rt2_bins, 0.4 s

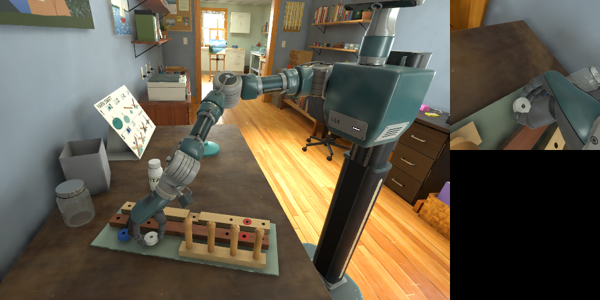R 709 -28 814, 0 0 -100, 100 0 0, 29, tips 17 23 126, 22 68 126, 3 67 126, -12 81 122, -27 83 109. Base. Camera 712 452 1318, -37 -81 -46, -91 40 3

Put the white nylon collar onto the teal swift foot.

0 93 98 162 128 128 128 216 128 128 128 128 128 128 128 128 128 128 128 128 128 128 128 128 128 128
